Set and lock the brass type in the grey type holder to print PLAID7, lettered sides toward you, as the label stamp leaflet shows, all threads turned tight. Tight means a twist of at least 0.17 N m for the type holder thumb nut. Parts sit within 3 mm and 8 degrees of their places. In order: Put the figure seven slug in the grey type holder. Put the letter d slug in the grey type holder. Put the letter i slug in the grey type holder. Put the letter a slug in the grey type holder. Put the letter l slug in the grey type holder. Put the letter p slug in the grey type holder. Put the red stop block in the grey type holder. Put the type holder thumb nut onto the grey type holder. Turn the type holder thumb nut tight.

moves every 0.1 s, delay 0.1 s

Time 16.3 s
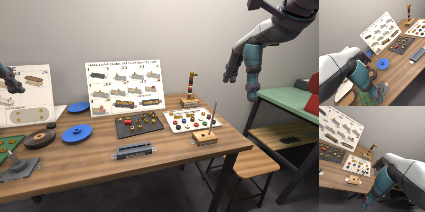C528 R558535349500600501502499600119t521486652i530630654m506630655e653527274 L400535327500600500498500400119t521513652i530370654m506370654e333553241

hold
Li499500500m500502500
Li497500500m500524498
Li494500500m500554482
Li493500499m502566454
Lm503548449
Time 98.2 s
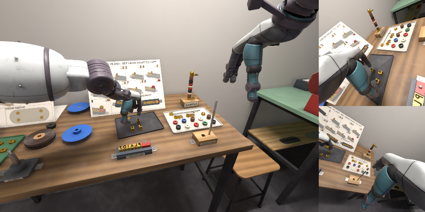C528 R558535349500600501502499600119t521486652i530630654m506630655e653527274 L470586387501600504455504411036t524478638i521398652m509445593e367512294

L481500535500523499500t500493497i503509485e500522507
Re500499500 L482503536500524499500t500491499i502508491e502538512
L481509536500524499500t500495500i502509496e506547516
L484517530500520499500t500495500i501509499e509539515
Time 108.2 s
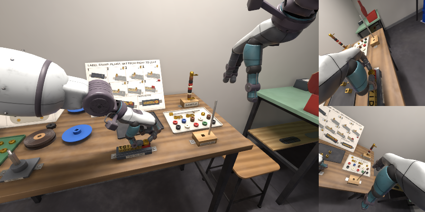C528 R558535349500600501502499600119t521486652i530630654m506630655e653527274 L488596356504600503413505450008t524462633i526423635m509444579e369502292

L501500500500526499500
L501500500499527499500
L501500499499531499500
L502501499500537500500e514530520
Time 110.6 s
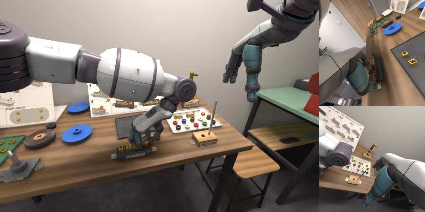C528 R558535349500600501502499600119t521486652i530630654m506630655e653527274 L488596353496600496589505546008t525463633i527424635m509444579e421511324

hold
hold
L499500500502499500500t499496499i501504499
L499501500502497500500t499499500i500501500
L499501500502492500500t500501500i500499500e500497499
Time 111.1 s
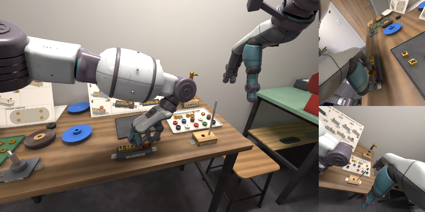C528 R558535349500600501502499600119t521486652i530630654m506630655e653527274 L488596353497600497589504546008t525463633i527424635m509444579e420511323

L500500500501486500500
L500500501501477500500t500501500i500499500
L500501502500467500500i500499500e493507500
L500501503500455500500t500502500i499498500e488508499
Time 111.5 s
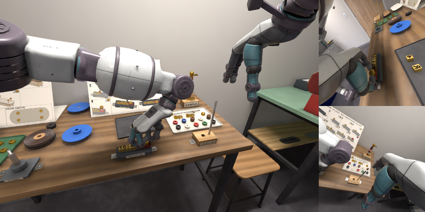C528 R558535349500600501502499600119t521486652i530630654m506630655e653527274 L489596353498600497578504562011t525465633i527423635m509444579e420511324

L500500503500447500500t500502500i499497500e480509497
L500500503499443500500e470508493
L499501503499442500500i500498500m500501503e462507489
L499499504499442499500t500499500m500501506
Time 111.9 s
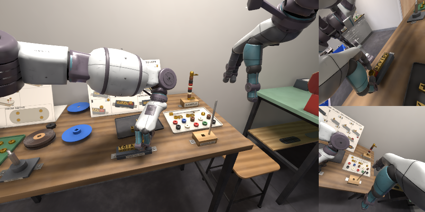C528 R558535349500600501502499600119t521486652i530630654m506630655e653527274 L489596353499600496520504598014t525467633i526420635m509444579e413514322

L499499503500442499500m500501507e443515479
L498499503500441499500m500500507
L497499503500441499500m500500506e437513468
L497497502501442498500t500499499e441501463
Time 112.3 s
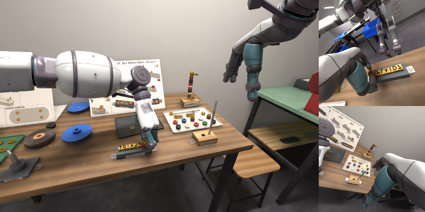C528 R558534349500600501502499600119t521486652i530630654m506630655e653527274 L490596354502600496442504581014t525466634i526419635m509446586e393518315

L497498501501443498500t499499500m500500503e449488461
L497499500501447498500m500500503e463475464
L498498501501452498500i500499500m500500502
L498499500501459499500e488457473
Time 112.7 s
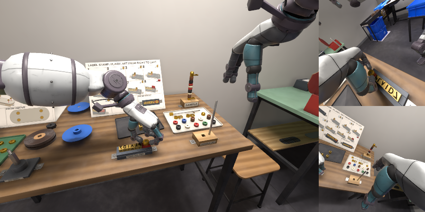C528 R558535349500600501502499600119t521486652i530630654m506630655e653527274 L489596356504600498401504516013t524465633i526419635m509446591e374514301

L498500500502467499500
L499499500502472500500
L499500499501474500500e526441487
L498499499501478500500t501500500e531444489
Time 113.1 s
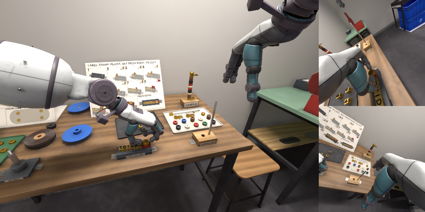C528 R558535349500600501502499600119t521486652i530630654m506630655e653527274 L488596356505600501406505466013t524465633i526418635m509446592e375495293

L498499499501487499500e517469492
Le500496497
Lm500500501e488514500
Le484520501
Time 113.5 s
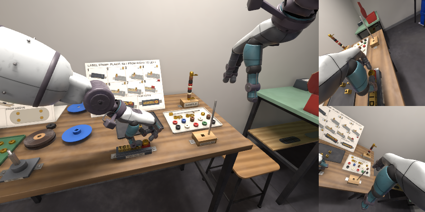C528 R558535349499600501502499600119t521486652i530630654m506630655e653527275 L487595356505600502415506448013t524465633i526418635m509446592e380483291

Le483524501
L501499500e483525501
L501499500e483527501
Le483528501
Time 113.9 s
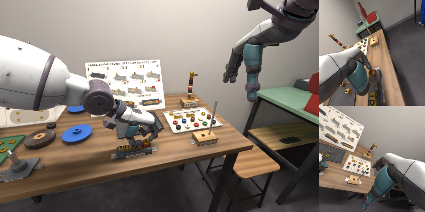C528 R558535349500600501502499600119t521486652i530630654m506630655e653527274 L487595356505600503415506448013t524465633i526418635m509446593e374492291

Le484529501
Le486528501
Le487529501
Le487528500
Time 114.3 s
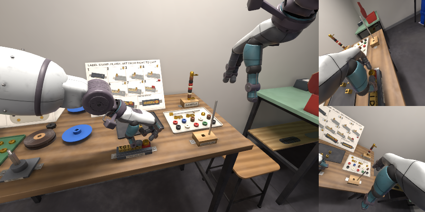C528 R558535349500600501502499600119t521486652i530630654m506630655e653527274 L488595356505600503415506448013t524465633i526418635m509446593e368503291

Le490528501
L500500500500495500500e491524500
L500500499500485500500e493522500
L499500499500476500500e493523500
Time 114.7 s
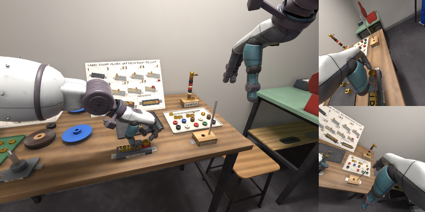C528 R558535349500600501502499600119t521486652i530630654m506630655e653527274 L487595356505600503416506446013t524465633i526418635m509446593e364514292

L499499499501473500500e497524503
L499500499501470501500
L500499499501465500500
L501499499501461500500
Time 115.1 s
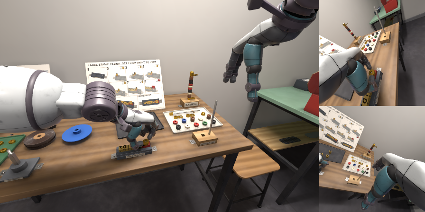C528 R558535349500600501502499600119t521486652i530630654m506630655e653527274 L487595356504600504441505419013t525465633i526418635m509446593e363522293

L500500498500457501500e531495527
L500500498500451501500
L501500498500446502500e553487540
L502500498500444502500
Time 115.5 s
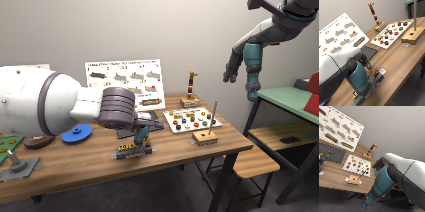C528 R558534349500600501502499600119t521486652i530630654m506630655e653527275 L486595355503600505498505400013t525465633i526418635m509446593e373522302

L503499497499443503500e566489539
L503500497498443503500e570467530
L503499497498443503500e574443519
L502498498499442503500e573443511
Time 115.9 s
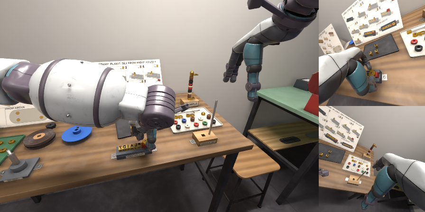C528 R558534349500600501502499600119t521486652i530630654m506630655e653527274 L487595354500600503570502429013t525465633i526418635m509446593e396516316

L502497499499446503500e560458506
L502498499498455503500e545473503
L501499500498468502500e532480500
L500499501499483501500
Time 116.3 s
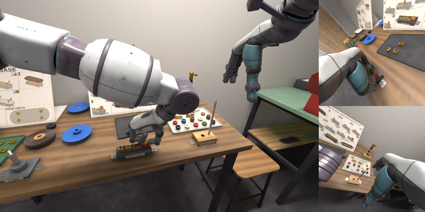C528 R558535349500600501502499600119t521486652i530630654m506630655e653527274 L488595353497600501600503495013t525465633i526418635m509446593e419499319

L500499500
hold
hold
L500500501499501500500t500497500i500503500
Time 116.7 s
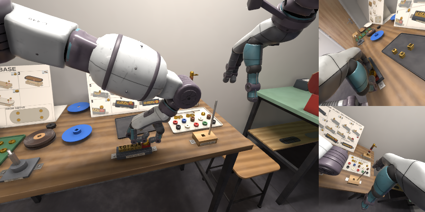C528 R558535349500600501502499600119t521486652i530630654m506630655e653527274 L488594353496600500599504510013t525465633i526418635m509446593e423496319

L500500501499502501500t500495500i500504500
L500500500500503501500i500504500
L500500500500505500500t500502500i501504500
L499501500500509500500i500504501
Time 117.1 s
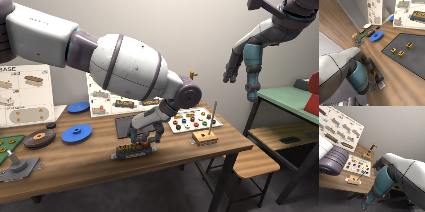C528 R558535349500600501502499600119t521486652i530630654m506630655e653527274 L488594353495600499600505508008t525462633i526422635m509446593e424496319

L498501500500514500500i500504501
L498500500500524499500t500501500i499500500e491492494
L499500501500534499500t500497499i500501499m500500499
L498500501501546499500t500496499i501502498m500500497e472488486
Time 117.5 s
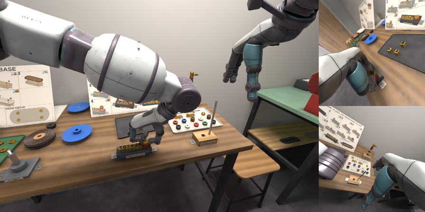C528 R558535349500600501502499600119t521486652i530630654m506630655e653527274 L487595353496600500599504487009t524465633i526425636m509446593e421494318

L497501501501554499500t500496499i501503499m500500496
L497500501501559499500m500500496e449494477
L498501502501560499500t500496499m500500497e440499473
L499501502500560498500i500503499m500500498e433505468
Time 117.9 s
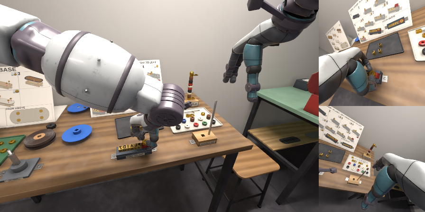C528 R558535349499600501502499600119t521486652i530630654m506630655e653527274 L487595354496600503565505425008t525463633i527425635m509446589e406491311

L499501502500559498500i500504499m500500498
L499501502500555498500e438517467
L499501501500551498500e449514469
L500501501500543498500e465509476
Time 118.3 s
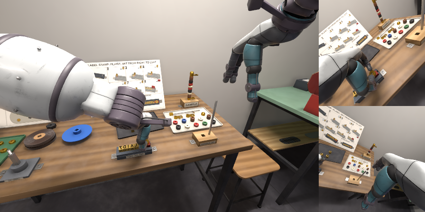C528 R558535349500600501502499600119t521486652i530630654m506630655e653527274 L487594355499600504489504401007t525463633i527425635m509446586e382494299

L500502501500533498500
L500502500500526498500e489498489
L500502500499523498500
L500502500499523499500
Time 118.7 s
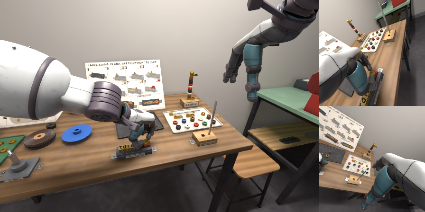C528 R558535349500600501502499600119t521486652i530630654m506630655e653527274 L487594356502600505442505419007t524462633i526424636m509446586e373495292

L500502500499523499500e492508498
L500502500499522499500e486527502
L500502500499522499500e480543504
L501502500499522499500e481551506
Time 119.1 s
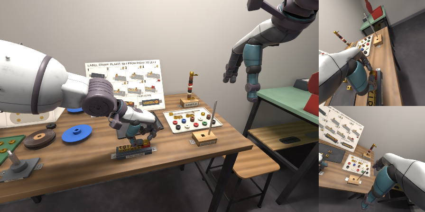C528 R558535349500600501502499600119t521486652i530630654m506630655e653527274 L487594356504600504419505442007t524462633i526424636m509446586e370498291

L500501500499523499500
L500502500499524499500
L501502500499528499500
L501502499499532499500i501505498
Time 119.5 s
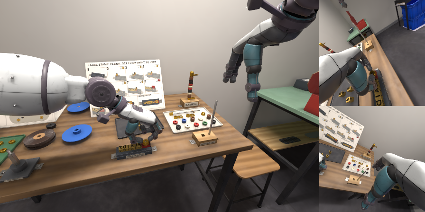C528 R558535349500600501502499600119t521486652i530630654m506630655e653527274 L488594356505600502405505471007t524462633i526425636m509446586e365515294

L501502499499536500500e514529520
L502503499499541500500
L502503499499548500500e533521531
L502503498499554500500
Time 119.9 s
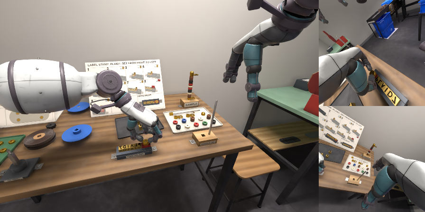C528 R558535349500600501502499600119t521486652i530630654m506630655e653527274 L489594356505600500402505520007t524462633i526425636m509446586e370527301

L502502498499558501500t501497499i501505498m500500499e552510537
L502502498499560501500t501496499e558504536
L501502497499560501500t502495499i501506498m500500498e559496532
L501502497500560501500e556490526
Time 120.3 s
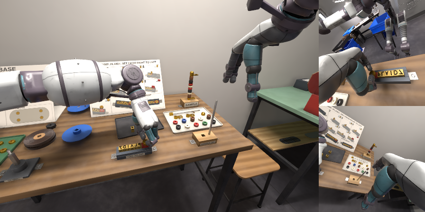C528 R558535349500600501502499600119t521486652i530630654m506630655e653527274 L489594355505600497446505584007t524462633i527425635m509446585e389533315

L500502497500560502500t501494498i501507497m500499497e550489520
L500502497501560502500e547473514
L499502497501560502500t501492497i501507496m500499497e542461509
L499501498501555502500e534456502
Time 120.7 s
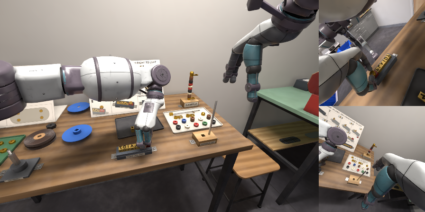C528 R558535349500600501502499600119t521486652i530630654m506630655e653527274 L489595354502600496528504596008t524463633i527426635m509445582e409527324

L499501498501546502500e527458498
L499501499500532502500i502508496m500500498e518470497
L499500499500515502500
hold
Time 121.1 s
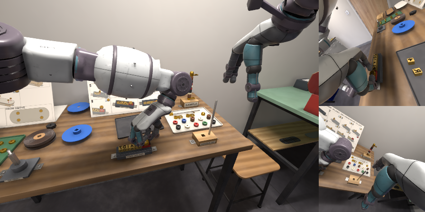C528 R558535349500600501502499600119t521486652i530630654m506630655e653527274 L488594353498600497580503559008t525463633i527425635m509444580e419511323

hold
hold
L500501499500500500500e504493499
Le508481496
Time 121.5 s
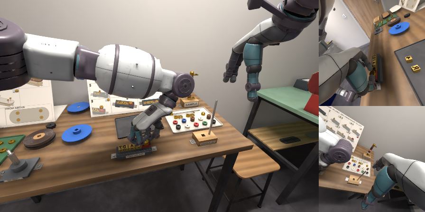C528 R558535349500600501502499600119t521486652i530630654m506630655e653527274 L489594353497600498582504557008t525463633i527425635m509444579e420510323

Le512476495
Le514474494
Le515473493
L499501499i501507497e516473492
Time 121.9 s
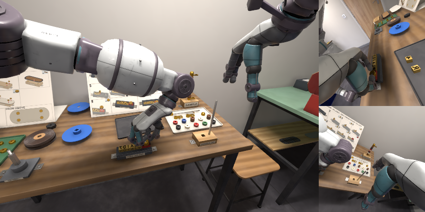C528 R558535349500600501502499600119t521486652i530630654m506630655e653527274 L489594353497600498582504556008t525463633i527425635m509444579e424502321

Lt500496499i500503499e511484495
L500501500500498501500t500499500i500499500e502499500
L500501500500494501500t500501500e494512504
L500501500500489500500i500498500
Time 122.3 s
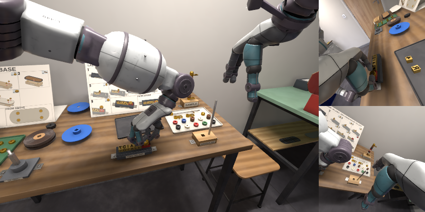C528 R558535349500600501502499600119t521486652i530630654m506630655e653527274 L488594353497600498582504557008t525463633i527426635m509444579e428495320

L500501500500480500500t500502500
L501500501500470500500t500503500i500497500
L501501502500459500500t500504500i499497500e477525504
L501501502499450499500t500502500i499495500m500501505e469524501
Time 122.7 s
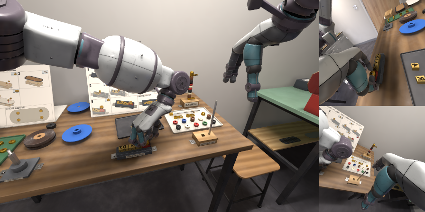C528 R558535349500600501502499600119t521486652i530630654m506630655e653527274 L489594353497600497564504577011t525465633i527423635m509444579e425500321

L500502503499445499500t500499500m500502509e460524497
L500500503499444499500m500502509e449531493
L500500503499443499500t500498500m500500507e441535488
L499500503500443499500m500499505e437531481
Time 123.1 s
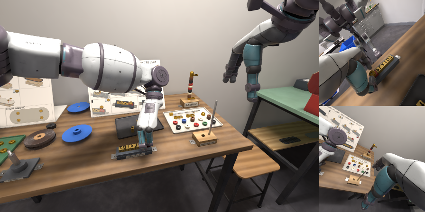C528 R558535349500600501502499600119t521486652i530630654m506630655e653527274 L490595354500600496496504600013t524466633i526419635m509447587e410511320

L498499503500443499500
L498499501500443498500
L498499501501443498500m500500501
L498498501501443498500
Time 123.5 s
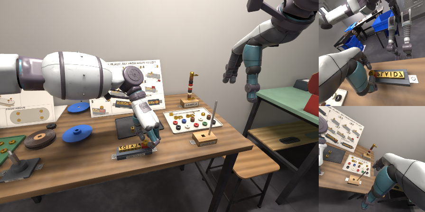C528 R558535349500600501502499600119t521486652i530630654m506630655e653527274 L489596355502600496432504573013t524465633i526418635m509446592e387519311

L498498501501448498500e461481464
L498499500501454498500e476469469
L498498500502460498500
L499498500502469498500e501457481
